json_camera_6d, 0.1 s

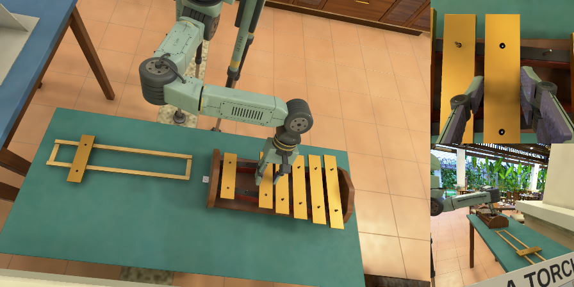R 166 110 761, -16 72 67, -99 -14 -8, 44. Base. Camera 1592, 13 -40 -91
{"arm": {"position": [0.166, 0.110, 0.761], "rotation": [-0.039, 0.674, -0.738, -0.987, -0.143, -0.079], "gripper": 0.044}, "base": [0.000, 0.000, 0.000]}

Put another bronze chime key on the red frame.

{"arm": {"position": [0.166, 0.110, 0.764], "rotation": [-0.039, 0.673, -0.739, -0.987, -0.142, -0.078], "gripper": 0.034}, "base": [0.000, 0.000, 0.000]}
